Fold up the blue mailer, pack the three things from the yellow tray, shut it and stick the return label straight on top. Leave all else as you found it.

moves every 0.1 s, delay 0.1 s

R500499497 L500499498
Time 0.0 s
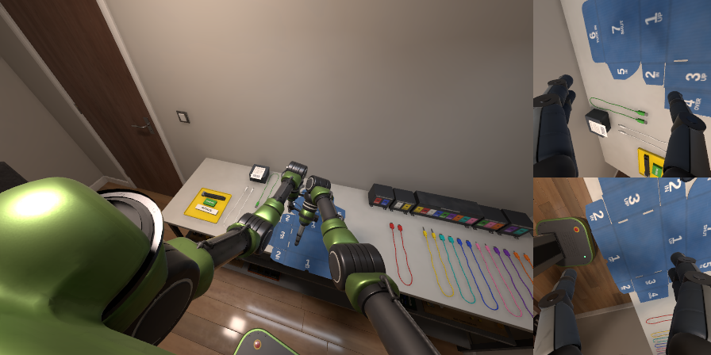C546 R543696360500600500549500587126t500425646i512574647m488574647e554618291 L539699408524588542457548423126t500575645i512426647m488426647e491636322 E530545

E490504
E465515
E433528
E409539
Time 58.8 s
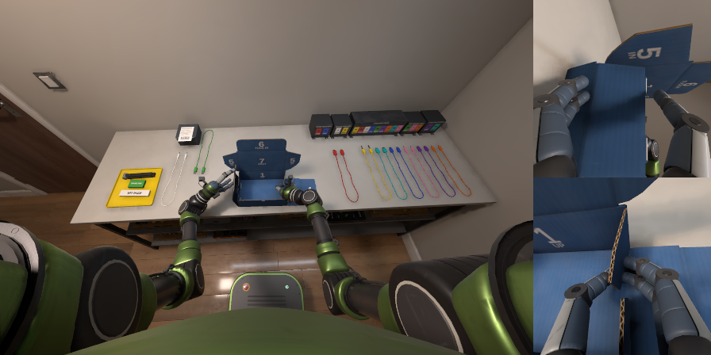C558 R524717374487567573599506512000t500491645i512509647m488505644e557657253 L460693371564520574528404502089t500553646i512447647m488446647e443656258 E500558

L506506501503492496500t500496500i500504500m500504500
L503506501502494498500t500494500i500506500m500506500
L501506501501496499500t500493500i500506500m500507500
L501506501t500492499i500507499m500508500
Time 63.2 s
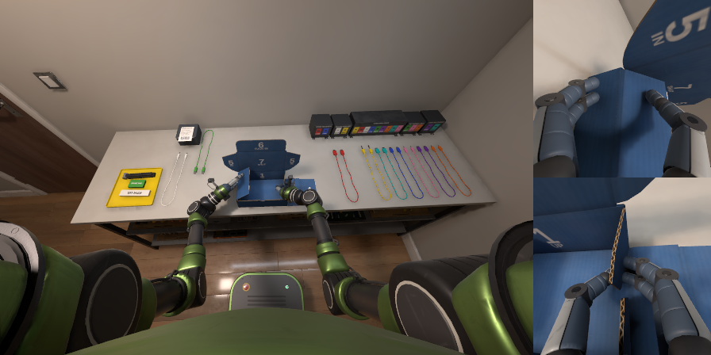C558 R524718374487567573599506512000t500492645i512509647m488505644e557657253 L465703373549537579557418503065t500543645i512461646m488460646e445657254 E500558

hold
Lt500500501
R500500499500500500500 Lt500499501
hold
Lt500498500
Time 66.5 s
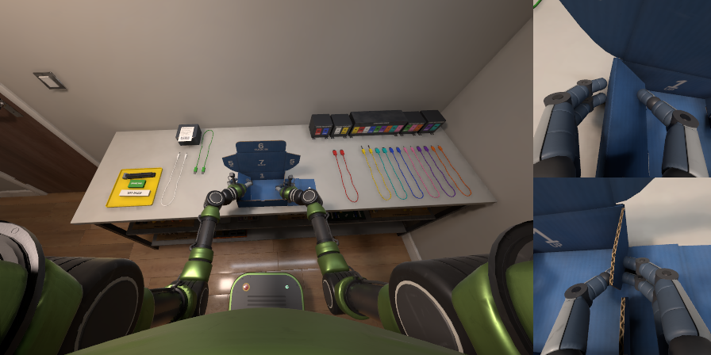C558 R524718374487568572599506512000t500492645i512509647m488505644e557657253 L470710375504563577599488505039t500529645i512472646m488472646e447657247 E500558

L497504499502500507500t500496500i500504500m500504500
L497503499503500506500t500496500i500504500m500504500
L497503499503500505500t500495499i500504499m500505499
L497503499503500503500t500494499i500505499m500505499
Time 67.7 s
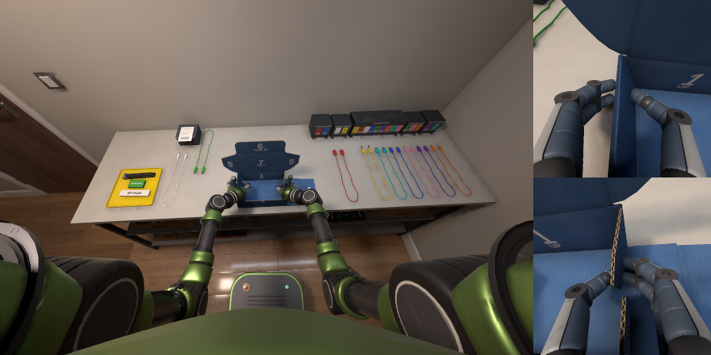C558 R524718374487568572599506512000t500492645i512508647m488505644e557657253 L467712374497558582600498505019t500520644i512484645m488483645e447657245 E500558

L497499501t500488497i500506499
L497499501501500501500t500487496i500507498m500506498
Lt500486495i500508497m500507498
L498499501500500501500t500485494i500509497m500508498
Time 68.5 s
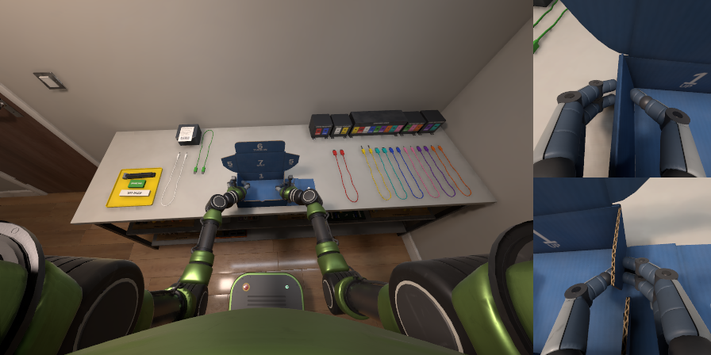C558 R524718374487568572599506512000t500492645i512508647m488505644e557657253 L466712374496558581600501505015t500518644i512486645m488486645e447657245 E500558

Lt500481492i500512495m500511496
hold
Lt500479491i500514494m500512495
L498501500
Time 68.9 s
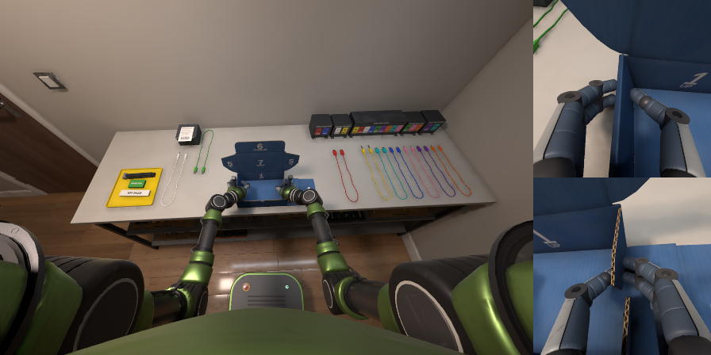C558 R524718374487568572599506512000t500492645i512508647m488505644e557657253 L466712374496558581600501505014t500518644i512486645m488486645e447657245 E500558

L497505499502500500500
L497509499
L496512498502500500500
L496514497t500479491m500513495
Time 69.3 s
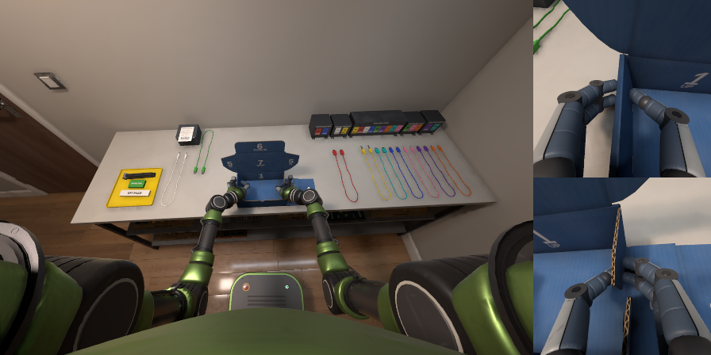C558 R524718374487568572599506512000t500492645i512508647m488505644e556657254 L466713375495557582600501505013t500517644i512487644m488487644e447657246 E500558

L496514497
hold
Ri500492497m500486493
hold
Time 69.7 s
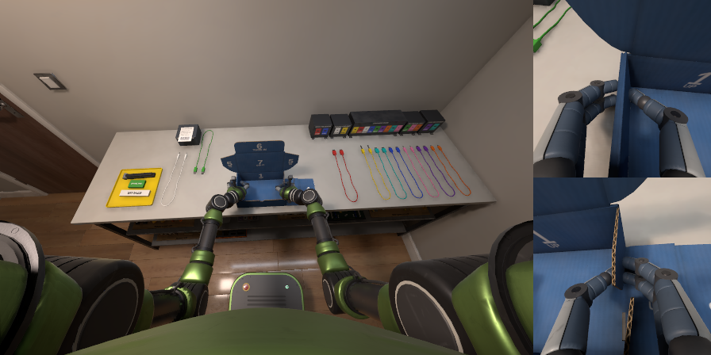C558 R524718374487568572599506512000t500492645i512508647m488506644e556657254 L465713375493559581600502507010t500515644i512488644m488488644e446657246 E500558

hold
L497516497t500483492i500511496m500511496
L497519496t500485493i500509497m500509497
L497523495t500487495i500508498m500507498
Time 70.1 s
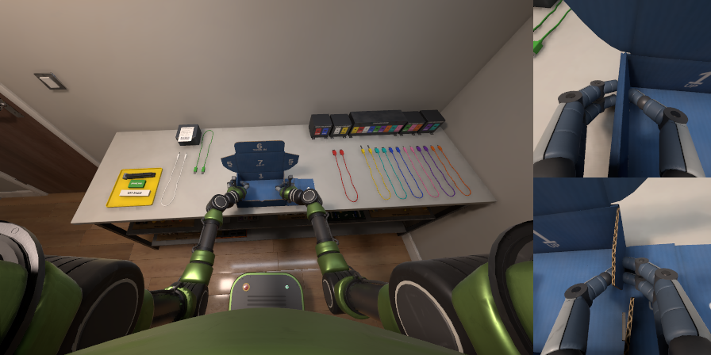C558 R524718374487568572599506512000t500492645i512508647m488506644e556657254 L465713375492558581600504506009t500515643i512488644m488489644e446657246 E500558

L497526495t500488495i500507498m500506498
Lt500489496i500507498m500506498
L496527494501500495500t500491496i500507498m500506498
hold
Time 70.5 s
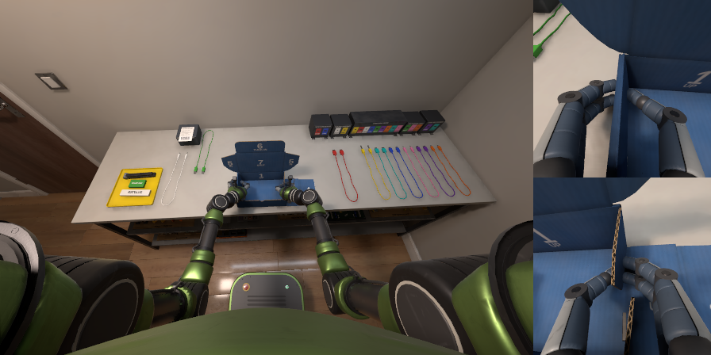C558 R524718375487568572599506512000t500492645i512508647m488505644e556657255 L466713376494556583600504505009t500513643i512486645m488487645e447657247 E500558

Lt500492497i500507498m500506498
Lt500493497
hold
Li500507498m500506498
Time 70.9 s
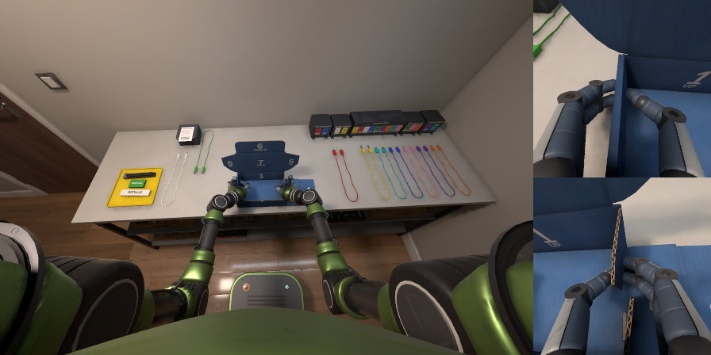C558 R524718374487568572599506512000t500492645i512508647m488505644e556657255 L466713376494556583600504505009t500512643i512486645m488487645e447657247 E500558

Lt500494498
L495529494
L495530494
L495532493
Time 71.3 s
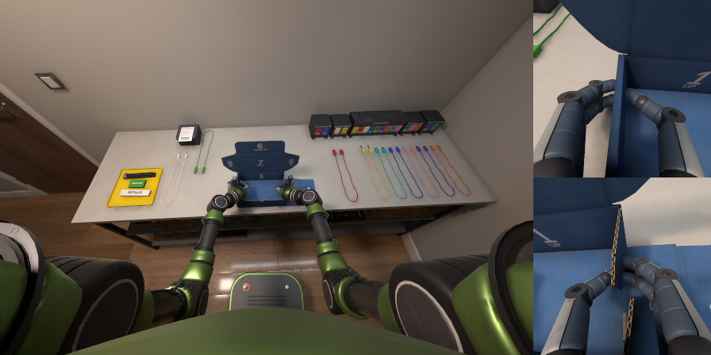C558 R524718375487568572599506512000t500492645i512508647m488505644e556657255 L466713376494555583600504505007t500511642i512486645m488486645e447657248 E500558

L495533493
hold
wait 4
L494534492t500499500i500506499m500505499
L494536492t500501500i500505499m500504499
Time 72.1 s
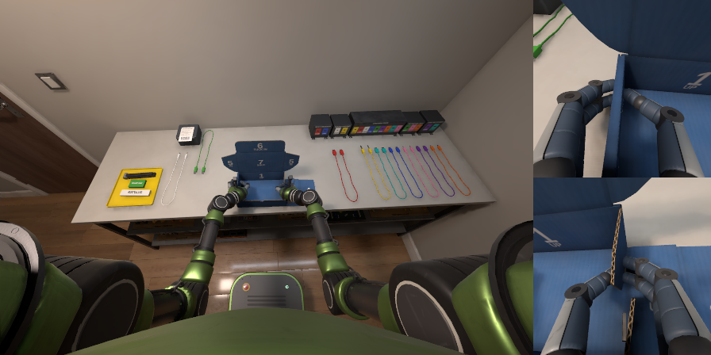C558 R524718374487567573599506512000t500492645i512508647m488505644e556657255 L466713377493555584600504505006t500509642i512485645m488486645e447657248 E500558

Li500504499
Lt500502501m500503500
hold
Lt500502501i500504499
Lm500504499
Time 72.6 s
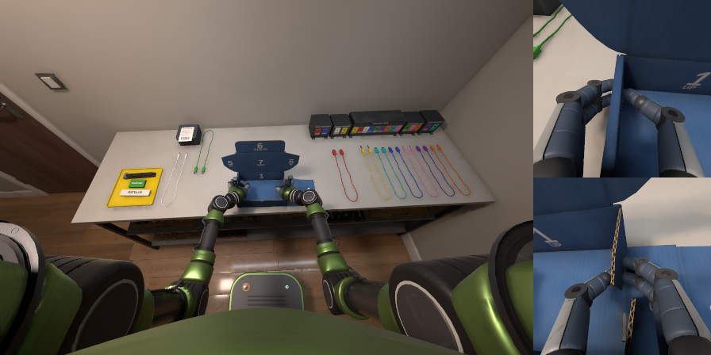C558 R524718375487567573599506512000t500492645i512508647m488505644e556657255 L466713377493554584600504505010t500511643i512484646m488484646e447657248 E500558

Rm500485493 Lm500504499
hold
hold
R498502503500500500500 L498502503500500500500
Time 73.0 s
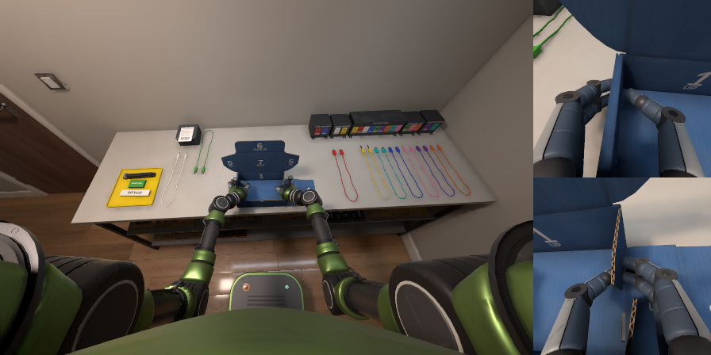C558 R524718374487567573599506512000t500492645i512508647m488505644e556657255 L466714377492554584600505506012t500512643i512483646m488483646e446657248 E500558

hold
R498502502500500500500 Lt500499500i500507499m500506499
L501502500t500498499i500505499m500504499
R500502499 Lt500497499
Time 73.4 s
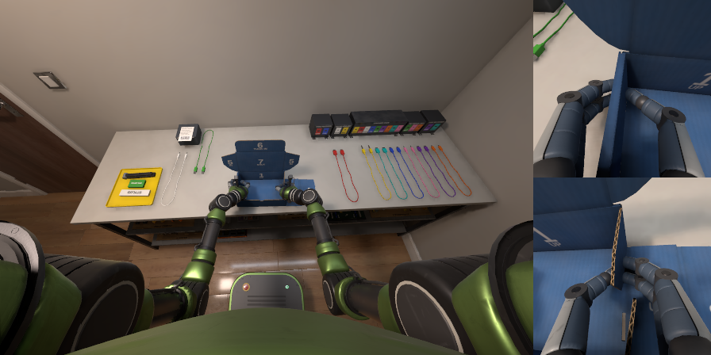C558 R524717373487568572599506512000t500492645i512508647m488505644e557657252 L466714376490556582599506508010t500513643i512485646m488486646e447657246 E500558

hold
L501505497503503498500
R500504498502500500500 L500519491503505495500
R501506497503499500500 L498531486504506493500t500498500m500505499
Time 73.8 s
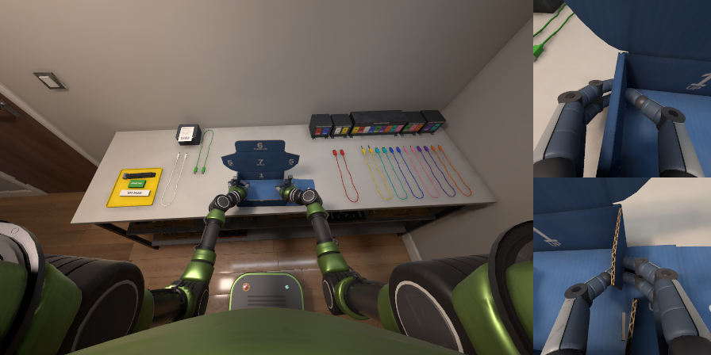C558 R524718374487568572599506512000t500492645i512508647m488505644e557657253 L466714376490556583600505508009t500512643i512485646m488485646e447657247 E500558

L498532485
Lt500499500i500507498
L496528488499503493500i500510497m500509497
hold
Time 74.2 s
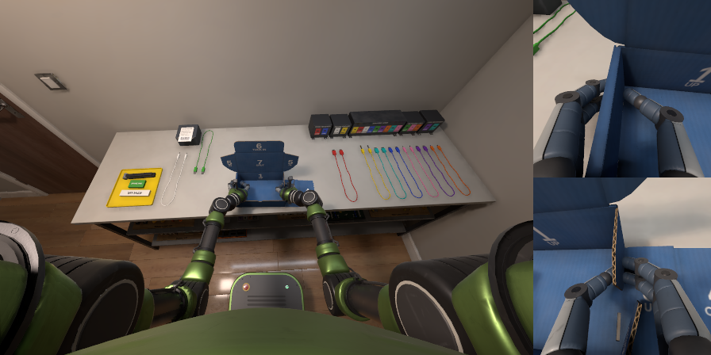C558 R524718374487567573599506513000t500492645i512507647m488505644e556657254 L466716377493552585600505506012t500510643i512480647m488481647e446657248 E500558

L496526489
hold
hold
R499501502500500500500 L499501502500500500500
hold
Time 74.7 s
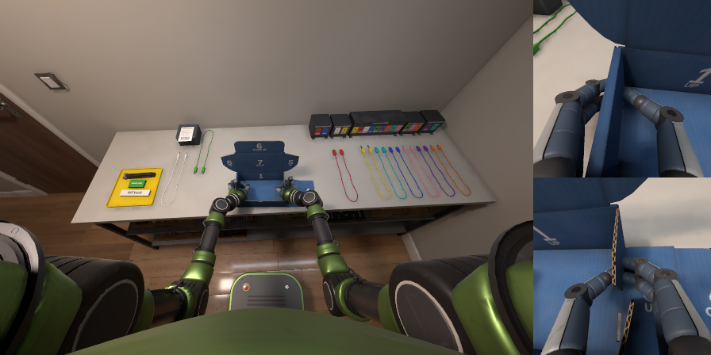C558 R524718373487567573599506513000t500492645i512507647m488505644e556657253 L466716376493551585600504506012t500510643i512480647m488481647e447657248 E500558

hold
Lt500499500
L502500498i500506499
R500502499 L501504496502504497500
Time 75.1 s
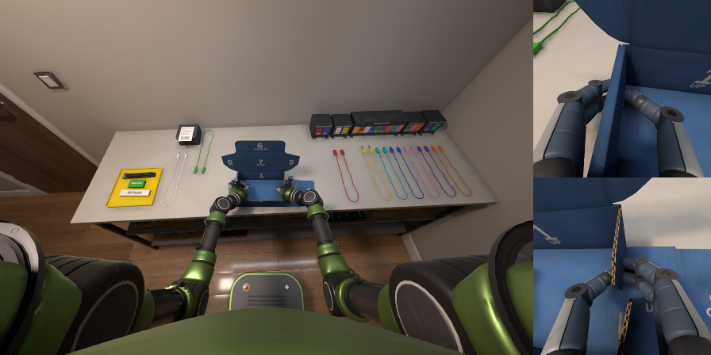C558 R525717372487568572599506513000t500492645i512508647m488505644e557657252 L466716376490554584599506508009t500510643i512484646m488484646e447657246 E500558

R500504500501501500500 L500515490501506494500i500507498
R500505501 L499522487500506493500m500507498
R499505501 L498523487501506494500
Ri500493498m500484492 L498522487i500509497
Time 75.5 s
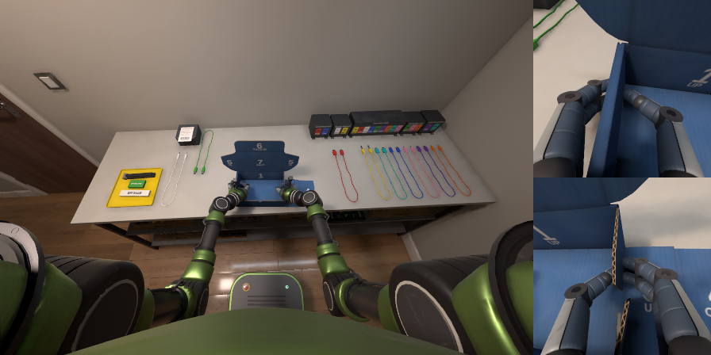C558 R524718373487567573599505512000t500492645i512507647m488505644e556657253 L465716376492554584600504507010t500510643i512482647m488482647e447657248 E500558

L498523487500504493500
hold
hold
L497524487
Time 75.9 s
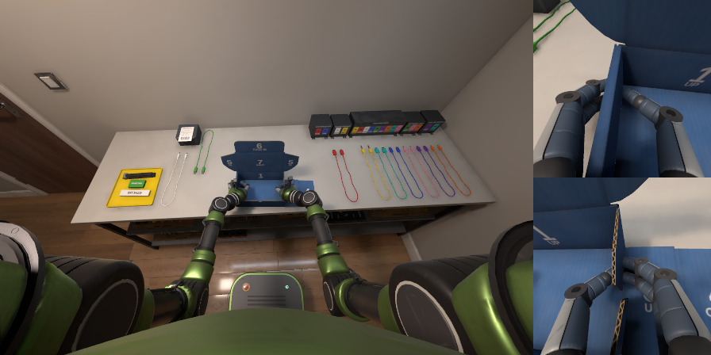C558 R524718373487567573599505512000t500492645i512507647m488505644e557657253 L466716376494553585600504505011t500509643i512481648m488481647e447657248 E500558

hold
R499500501500500500500 L499501501500500500500
hold
hold
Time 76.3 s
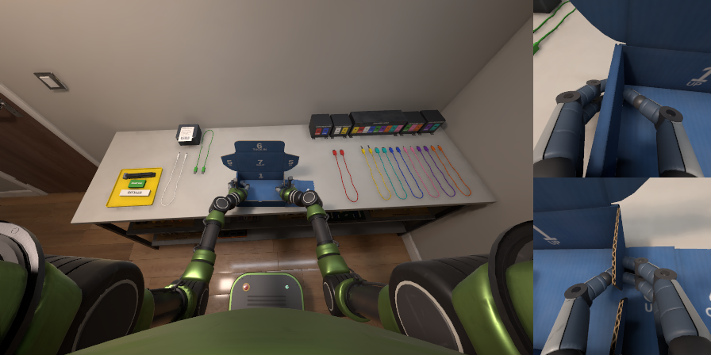C558 R524718373487567573599505513000t500492645i512508647m488505644e557657252 L466716376491555583600507506009t500509643i512483647m488483647e447657247 E500558

R500501500 Lt500499499i500507498
Li500506498
R500502500 L502505494503504497500
R500504501500500501500 L500515488503506494500t500499500i500507498
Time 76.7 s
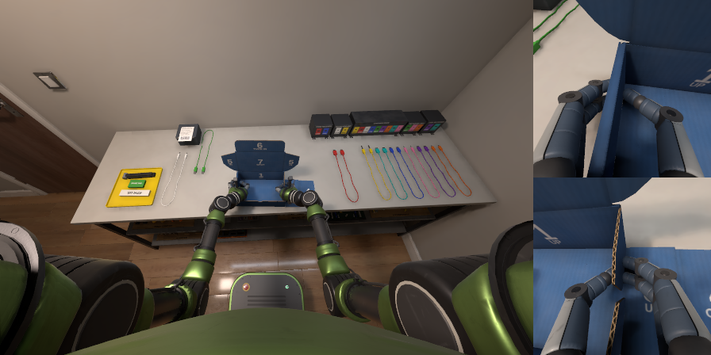C558 R524718373487567573599505513000t500492645i512508647m488505644e557657252 L466716376491555583600505507008t500509642i512484647m488484647e447657247 E500558

R500505501 L500520485503506493500
L499520485i500509497
Lm500509497
R499505501499501500500
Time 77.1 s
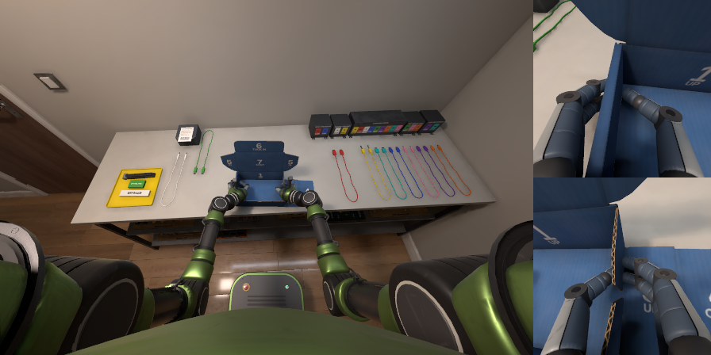C558 R524718373486566574599506513000t500492645i512507647m488505644e556657253 L466716377494553585600504505010t500508643i512481648m488481647e447657248 E500558

Lt500501500m500511497
L498522485500503494500
hold
hold
R499500500500500500500 L499500500500500500500m500511497
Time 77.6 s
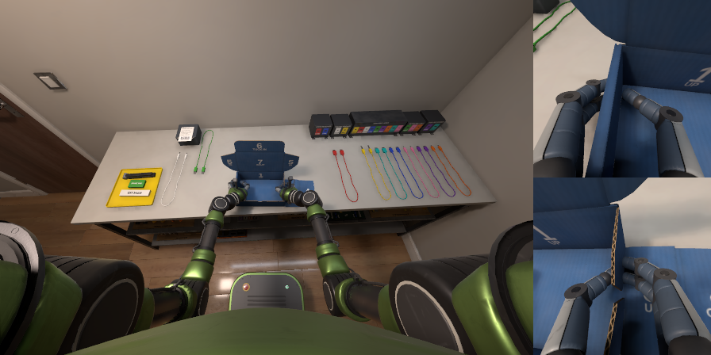C558 R524718373487567573599506512000t500492645i512507647m488505644e557657252 L466716377494552585600503504011t500509643i512481648m488481647e447657248 E500558

hold
hold
Lt500499500i500507498m500506498
Ri500492496m500485492 Li500506498
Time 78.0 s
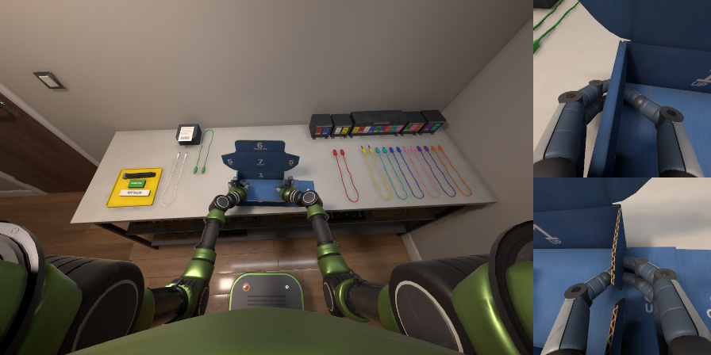C558 R524718372487567573599506512000t500492645i512508647m488505644e557657251 L466716376491556583600505507008t500510643i512485647m488485647e448657247 E500558

hold
R500502501 L501507493503504497500
R501504501 L500517487503505494500
R501505502 L500521485503505494500i500508498m500508498
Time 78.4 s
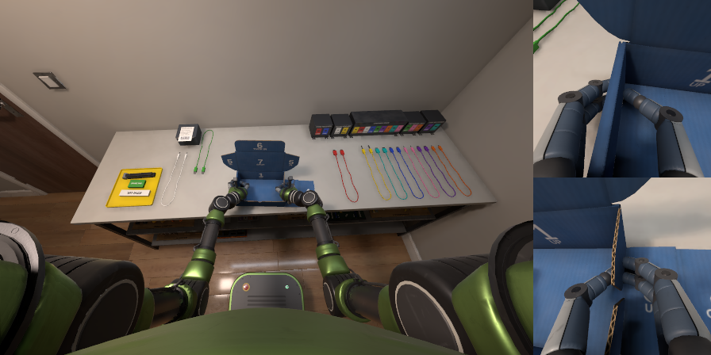C558 R524718373487567573599506512000t500492645i512508647m488505644e557657251 L466716377492555583600504507008t500509643i512484647m488484647e447657247 E500558

hold
Li500510497m500509497
L498522486500503494500
hold
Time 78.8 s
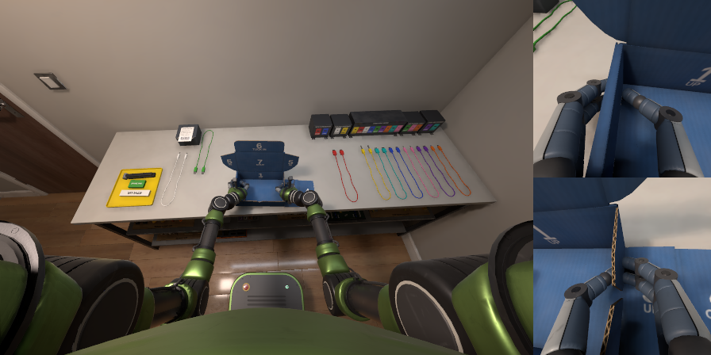C558 R524718373487567573599506512000t500492644i512507647m488505644e557657253 L466716377494553585600503504010t500509643i512481648m488481648e447657249 E500558

hold
hold
R499500500 L499500500500500500500
hold
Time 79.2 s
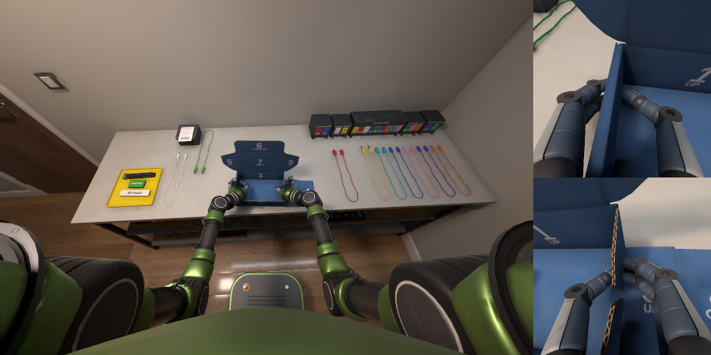C558 R524718373487567573599506512000t500492644i512507647m488505644e557657253 L466716377495553585600503504010t500509643i512481648m488481648e447657248 E500558

hold
Lt500499500i500507498m500506498
Li500506498
hold
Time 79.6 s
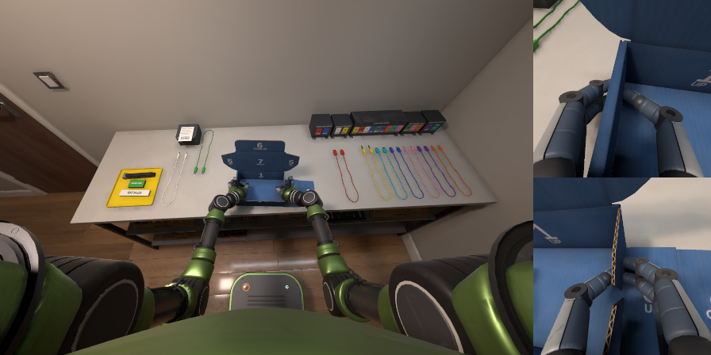C558 R524718373487567573599506512000t500492644i512508647m488505644e557657252 L465716377492556583600505507007t500509643i512485647m488484647e447657248 E500558

Rt500521488i500488495m500481490 Lt500493497i500511496m500511496
Rt500522488 Lt500486492i500518493m500518493
Rt500511495i500494498m500490496 Lt500485491i500520491m500520492
Rt500499500i500501500m500499500 Lt500486492i500521491m500521491
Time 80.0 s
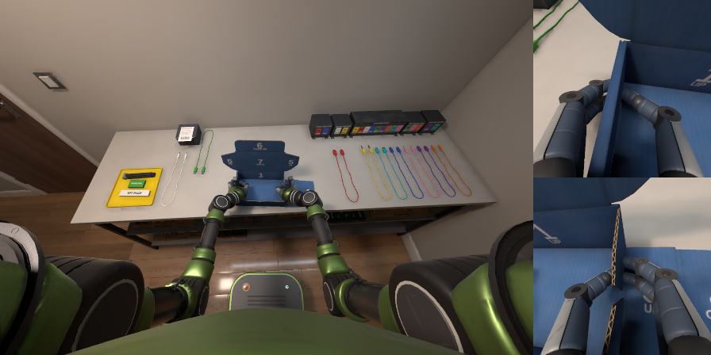C558 R524718373487567573599506512000t500492644i512508647m488505644e557657252 L465717377492556583600505507004t500506642i512485647m488485647e447657248 E500558

Rt500498500i500502500m500501500
Rt500498500i500503500m500503500
Rt500497500i500504500m500504500
Rt500495500i500507500m500507501 Li500519492m500519492
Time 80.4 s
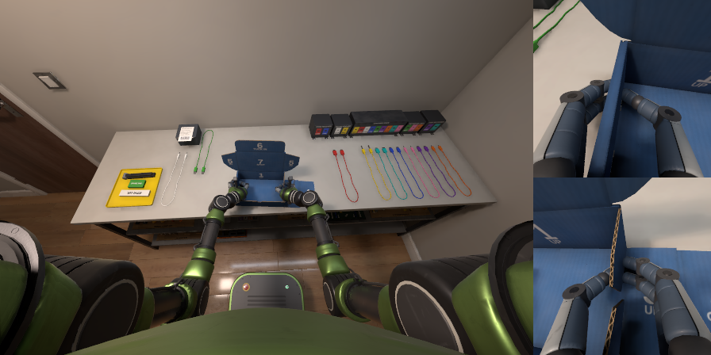C558 R524718373487567573599506512003t500489645i512510647m488507644e557657252 L466717377492556583600505506003t500506642i512487647m488486646e447657248 E500558

Rt500495500m500508502
Ri500504500
Ri500501500m500506503
Rt500499501m500506503
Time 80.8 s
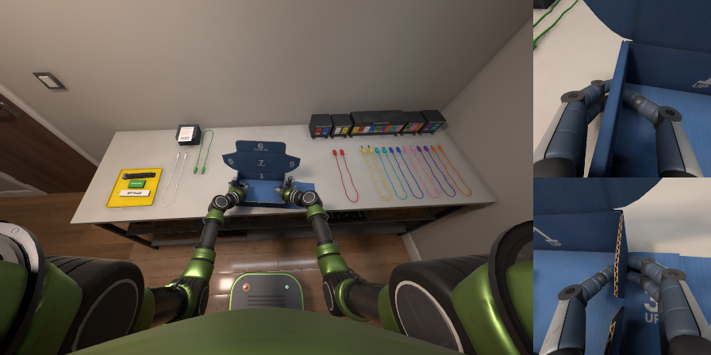C558 R524718373487567573599506512013t500484645i512516647m488513645e557657252 L466717377493556583600504505003t500507642i512487647m488486646e447657248 E500558

R500499498
R500496496m500505502 L501498500
R499495495500503499500m500505501
R498495495500507497500m500502500
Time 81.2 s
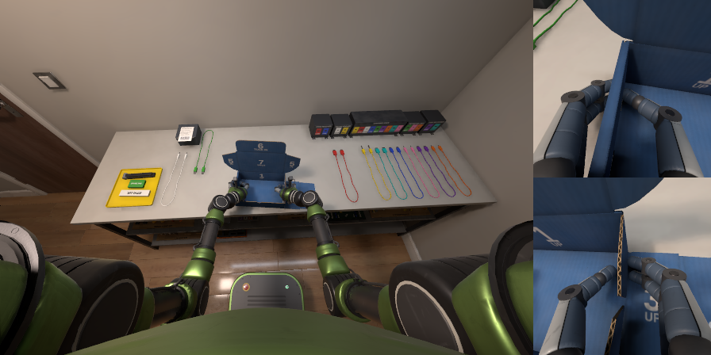C558 R524717372487567573599506512017t500483646i512516647m488518648e557657250 L466717377493556583600504505003t500507642i512487647m488487646e447657248 E500558

R497496497500510496500m500498499
R498499498500509496500m500496499
R499502499500506498500
R499505500500503499500
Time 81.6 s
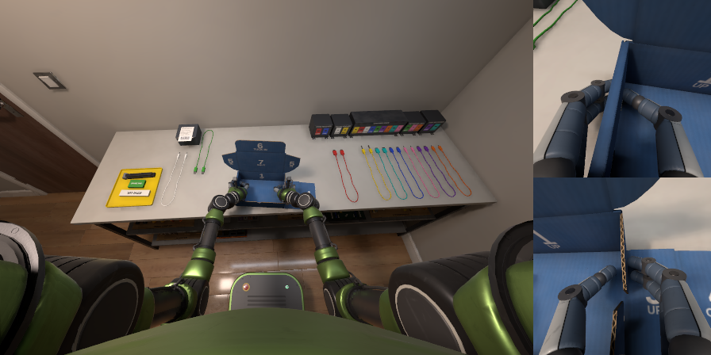C558 R524716371498567574600502502017t500483646i512516647m488517647e557657248 L466717377494556583600504505003t500507642i512487647m488487646e447657248 E500558

R500507501
R500506502
R500505501
R499504500
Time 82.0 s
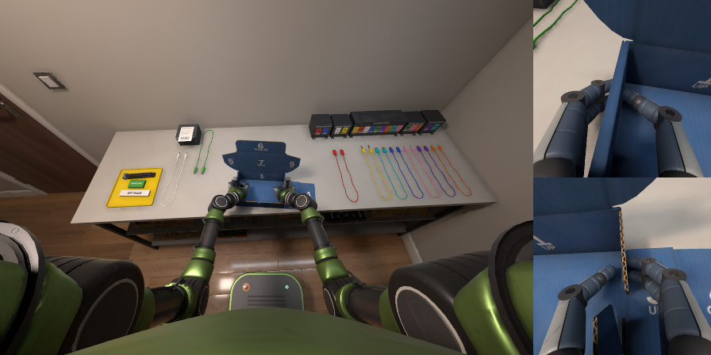C558 R524718372499567574600501500016t500483646i512516647m488516646e557657249 L466717377493556583600504505003t500507642i512487647m488486646e447657248 E500558

Rm500501501
hold
hold
R499492499t500497500i500503500m500505501
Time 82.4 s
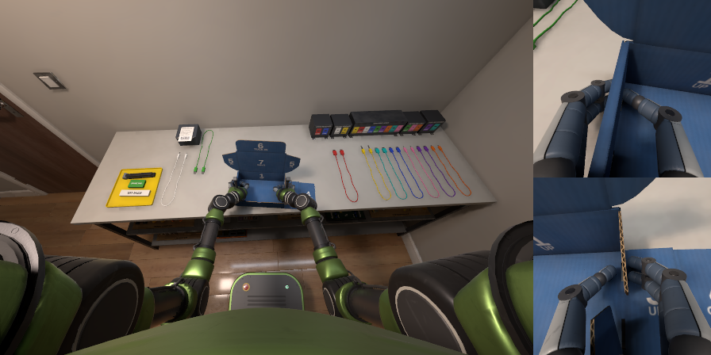C558 R524718372500567574600501500016t500483646i512516647m488515646e557657250 L466717377493556583600504505003t500507642i512487647m488486646e447657249 E500558

R499479499t500496500i500504500m500506501
R500467499499501500500t500494500i500505500m500508501
R500463496497501500500t500497500i500503500m500503500
R500460491494501501500t500495500i500506500m500504500
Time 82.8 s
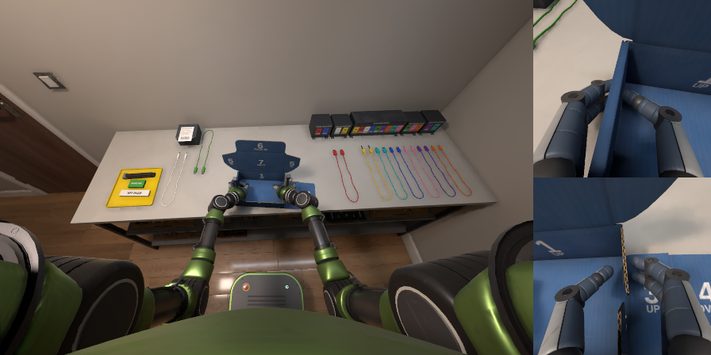C558 R524711372500568573600501499025t500478646i512520647m488522647e557657248 L466717377494556583600504505003t500507642i512487647m488487646e447657248 E500558

R499460487491501501500i500504500
R498468485491497499500t500496500i500505500m500504500
R496478485493492497500
R494488485496486494500
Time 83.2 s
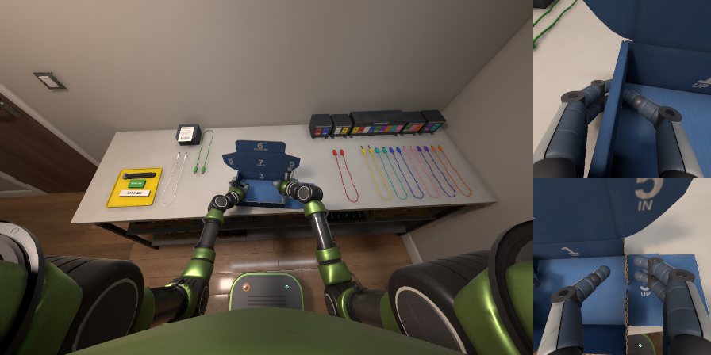C558 R523698366498576565600500502035t500474646i512526647m488525647e557657246 L466717377494556583600504505003t500507642i512487647m488487646e447657248 E500558

R492494486498482493500t500499500
R491497486499480492500
R491498486499480492500
R491499486500480492500
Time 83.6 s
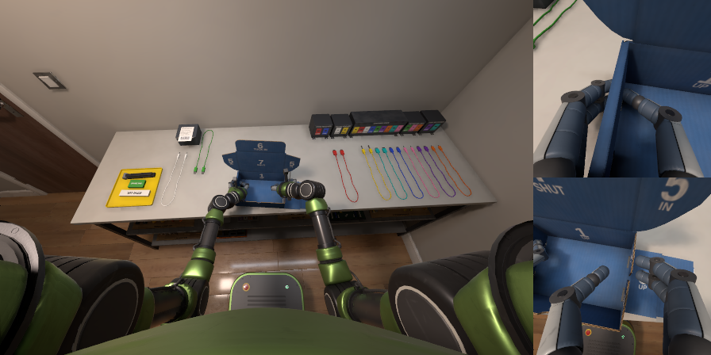C558 R520696362491577563597492522036t500473646i512526647m488526647e557657246 L466717377494556583600504505003t500507642i512487647m488487646e447657248 E500558

R490499486500479492500t500499500i500501500m500501500
R490499486499479492500
R490499486499480491500
R491499487499480491500
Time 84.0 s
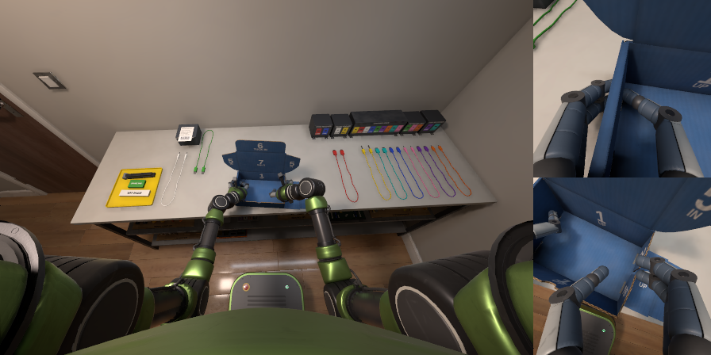C558 R517696356483579559585482549038t500472646i512527647m488527647e557657248 L466717377494556583600504505003t500507642i512487647m488487646e447657248 E500558

R491499487499480492500
R490499486499479492500
R490499486499480492500
R490498486500480492500
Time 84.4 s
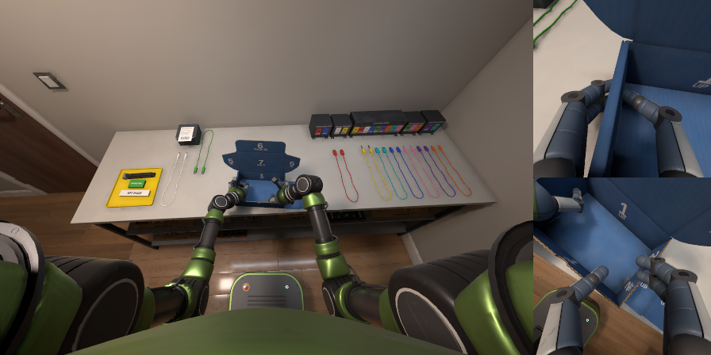C558 R514696352478581554570475567038t500472646i512527647m488527647e557657250 L466717377494556583600504505003t500507642i512487647m488487646e447657248 E500558

R491498487499480492500t500499500m500501500
R491499487499479491500
R491500487499480491500
R490501487500481492500
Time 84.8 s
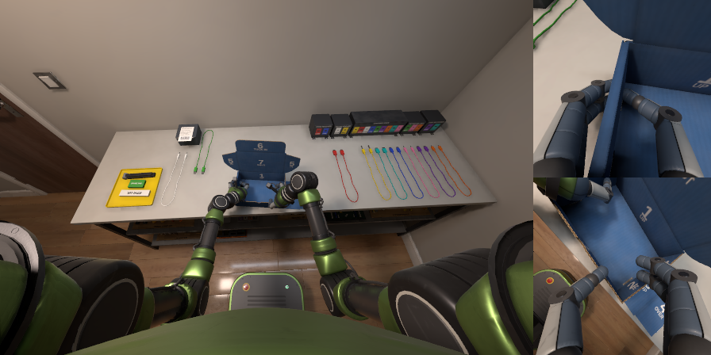C558 R510695347473584546545469584039t500471646i512527647m488528647e555657253 L466717377494556583600504505003t500507642i512487647m488487646e447657248 E500558

R492505488500483493500t500502499i500499499m500498499
R494513491499488495500t500505499i500496499m500496499
R497523494499493497500t500504500i500496500m500496500
R498530496t500504499i500497499m500497499
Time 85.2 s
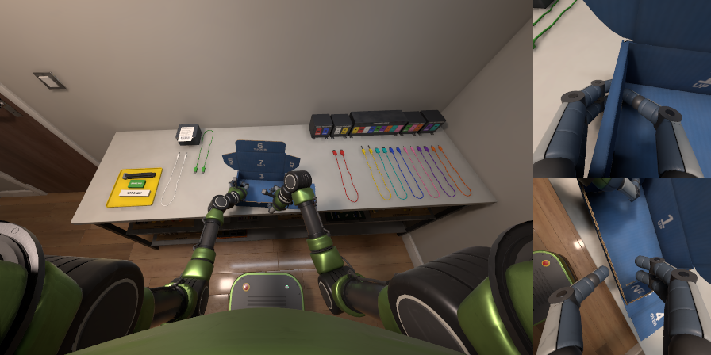C558 R508698344471586542529466590034t500474645i512525646m488525646e555657255 L466717377494556583600504505003t500507642i512487647m488487646e447657248 E500558

R499531497t500511497i500492498m500492498
R500521498t500503500i500498500m500498500
R500510498t500506499i500496500m500496500
R500502499t500494502i500503502m500503502
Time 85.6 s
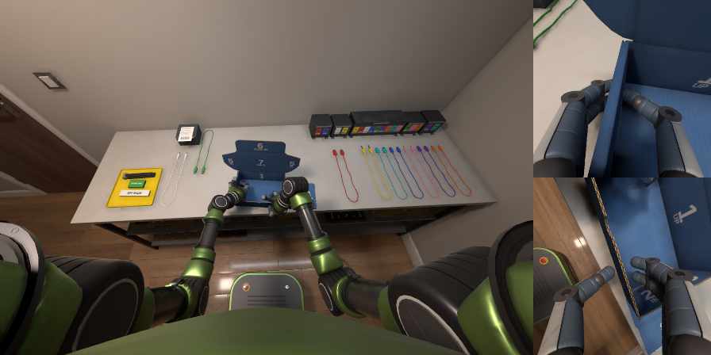C558 R507708343471587541528467590023t500481644i512520646m488521646e555657254 L466717377494556583600504505003t500507642i512487647m488487646e447657248 E500558

Rt500498501i500502501m500502501
Rt500497501i500500501m500500501
Rt500502500i500497500m500496500
Rt500504499i500496499m500495499
Rt500502500i500498500m500497500
